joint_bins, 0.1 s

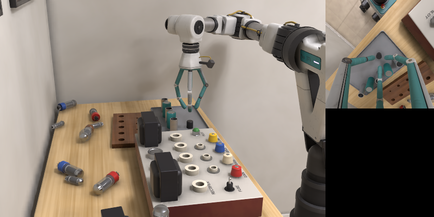R joints 108 87 -95 126 -85 96 -159, 356 -338 88, -1 1 -100, 95 31 0, 34, tips 0 -23 200, 20 12 199, -20 12 200. Torso joints 268. Base. Camera 599 983 570, -10 -93 -34, -99 11 -1

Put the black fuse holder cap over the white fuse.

128 128 128 128 128 128 128 49 128 128 128 128 128 128 128 128 128 128 128 128 128
